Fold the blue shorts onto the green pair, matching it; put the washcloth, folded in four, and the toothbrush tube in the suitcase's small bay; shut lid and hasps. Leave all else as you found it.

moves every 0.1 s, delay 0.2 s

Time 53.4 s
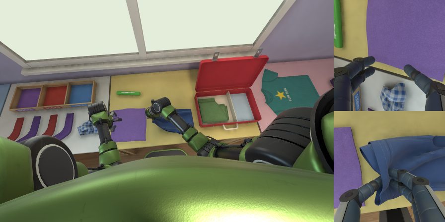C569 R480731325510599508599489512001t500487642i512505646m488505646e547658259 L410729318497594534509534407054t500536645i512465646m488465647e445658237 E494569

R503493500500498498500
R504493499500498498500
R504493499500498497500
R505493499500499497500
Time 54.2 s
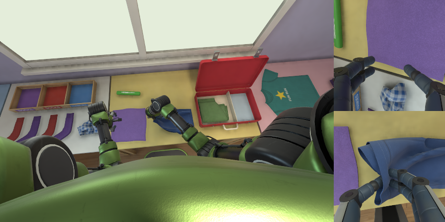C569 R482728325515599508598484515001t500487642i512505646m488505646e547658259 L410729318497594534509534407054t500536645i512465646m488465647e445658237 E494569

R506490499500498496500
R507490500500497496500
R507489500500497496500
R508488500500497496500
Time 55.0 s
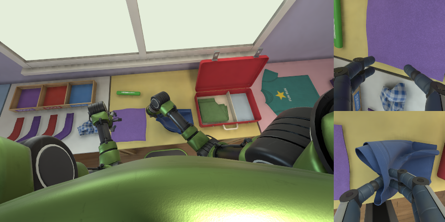C569 R487720326524597509594475522001t500487642i512505646m488505646e547657259 L410729318497594534509534407054t500536645i512465646m488465647e445658237 E494569

R511484500500496493500
R512483500500496493500
R513482500500496493500
R513481500501495493500
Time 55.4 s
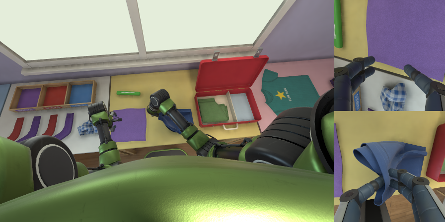C569 R491715326530595511591468526001t500487642i512505646m488505646e547657260 L410729318497594534509534406054t500536645i512465646m488465647e445658237 E494569

R515481500503493492500
R516480500504491490500
R518479500505489489500
R519478500506489488500m500484492
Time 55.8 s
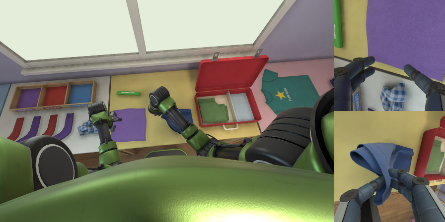C569 R496708327538591515586459532000t500488642i512505646m488505646e547657260 L410729318497594534509534406054t500536645i512465646m488465647e445658237 E494569

R520477501507488488500
R521476501507488488500
R522475501507488488500
R523475501507488487500
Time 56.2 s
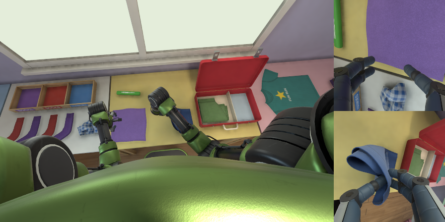C569 R503700328547584528574445540000t500488642i512505646m488505646e548658258 L410729318497594534509534406054t500536645i512465646m488465647e445658237 E494569

R523475501507487487500t500516493
R522474501507486488500
R521473501508486490500
R521472502508485492500
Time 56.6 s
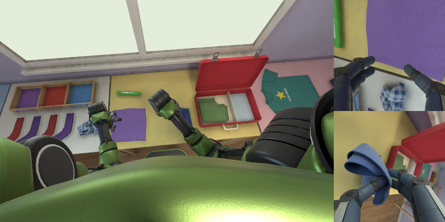C569 R511691329553573543558432545000t500488642i512505646m488504646e551658254 L410729318497594534509534407054t500536645i512465646m488465647e445658237 E494569

R521472502508484493500
R521472502508484493500
R520472503508484493500i500483491
R519472504508484493500
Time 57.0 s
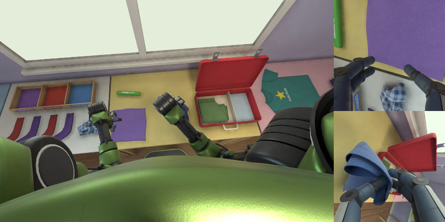C569 R518681330550563560542422547000t500488642i512505646m488504646e557658249 L410729318497594534509534407054t500536645i512465646m488465647e445658237 E494569

R519473504508485494500
R519473504508485494500
R518473505507486496500
R517472506506487497500
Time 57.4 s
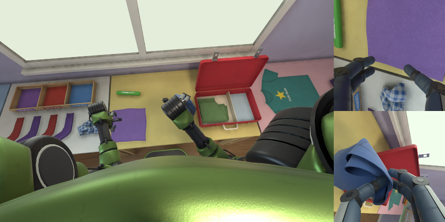C569 R525671333541553574526415546000t500488642i512505646m488504646e563657243 L410729318497594534509534406054t500536645i512465646m488465647e445658237 E494569

R516472507506488498500
R515473507505489498500
R516477508505489498500
R517482509505489498500
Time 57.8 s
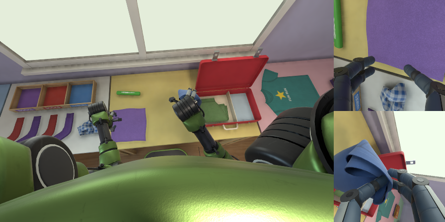C569 R530663335531547583517412544000t500488642i512505646m488504646e567655236 L410729318497594534509534407054t500536645i512465646m488465647e445658237 E494569

R520488510504490498500
R523493512503492499500
R527495514501493500500t500516493
R531497516501493500500
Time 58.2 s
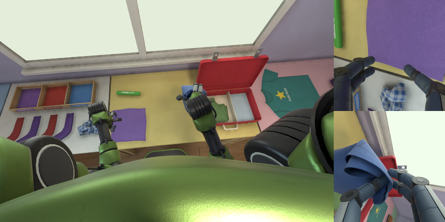C569 R537656339519542589508409541000t500488642i512505646m488504646e566654230 L410729318497594534509534407054t500536645i512465646m488465647e445658237 E494569

R533497517501494500500
R533498517501494500500
R533498516500494499500
R532498515500494499500
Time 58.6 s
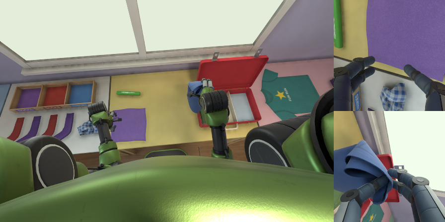C569 R547655346511541591505409540000t500489642i512505646m488504646e559654226 L410729318497594534509534407054t500536645i512465646m488465647e445658237 E494569

R530498512500495500500
R528498511500495500500
R525499508500496500500
R523499507500496499500
